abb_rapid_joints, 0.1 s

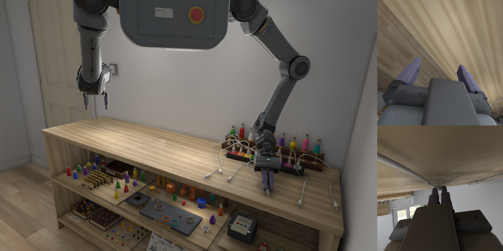R joints 5 59 -88 82 -55 4 123, -123 -353 24, -75 31 -59, -39 -92 0, 10. L joints 26 10 -7 74 54 -105 -51, 544 348 206, 0 0 -100, 0 -100 0, 94. Torso joints 786. Base. Camera -800 120 479, 94 -22 -28, -21 -98 3
T_ROB_R: MoveAbsJ [4.5,58.8,-87.5,81.8,-54.9,4.4,122.5], vmax, fine, tool0;
T_ROB_R: g_MoveTo 10.3;
T_ROB_L: MoveAbsJ [25.6,10.1,-7.1,74.4,53.8,-105.2,-50.7], vmax, fine, tool0;
T_ROB_L: g_MoveTo 94.0;
Set_torso [785.9];
Set_base [0.0,0.0,0.0];

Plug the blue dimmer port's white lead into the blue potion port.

T_ROB_R: MoveAbsJ [1.9,69.8,-84.9,98.5,-48.0,-4.3,127.5], vmax, fine, tool0;
T_ROB_R: g_MoveTo 0.4;
T_ROB_L: MoveAbsJ [25.6,10.2,-7.0,74.3,53.7,-105.1,-50.7], vmax, fine, tool0;
Set_base [0.0,0.1,0.0];
